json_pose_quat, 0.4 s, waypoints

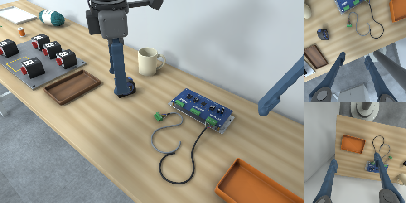R 557 -161 1084, 0 0 -100, -20 98 0, 124. L 530 211 1032, 2 -3 -100, -69 -72 0, 68. Camera 216 -58 1325, 65 36 -67, 52 -86 4
{"right": {"position": [0.557, -0.161, 1.084], "rotation": [0.000, -0.102, 0.995, 0.000], "gripper": 0.124}, "left": {"position": [0.530, 0.211, 1.032], "rotation": [0.007, 0.928, -0.372, 0.016], "gripper": 0.068}}

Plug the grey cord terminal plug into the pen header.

{"left": {"position": [0.559, 0.201, 1.009], "rotation": [-0.001, 0.999, -0.045, 0.025], "gripper": 0.057}}
